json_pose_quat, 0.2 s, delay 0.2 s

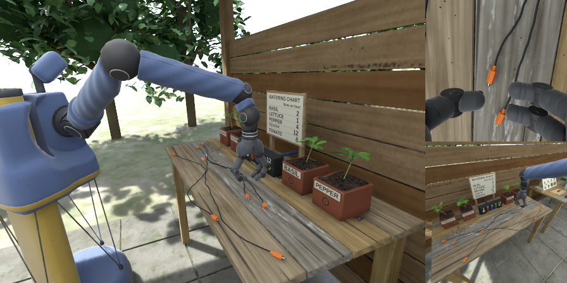R 206 -1028 87, 0 2 -100, 73 -68 -1, 26, tips 0 -25 158, 15 23 160, -15 23 160. Base. Camera -627 -1304 524, 85 44 -29, 44 -89 -7
{"arm": {"position": [0.206, -1.028, 0.087], "rotation": [0.009, -0.917, -0.398, -0.004], "gripper": 0.026, "thumb": [0.000, -0.025, 0.158], "index": [0.015, 0.023, 0.160], "middle": [-0.015, 0.023, 0.160]}, "base": [0.000, 0.000, 0.000]}

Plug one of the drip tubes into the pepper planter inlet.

{"arm": {"position": [0.166, -1.086, 0.062], "rotation": [0.006, -0.962, -0.272, -0.003], "index": [0.015, 0.024, 0.160], "middle": [-0.015, 0.024, 0.160]}}
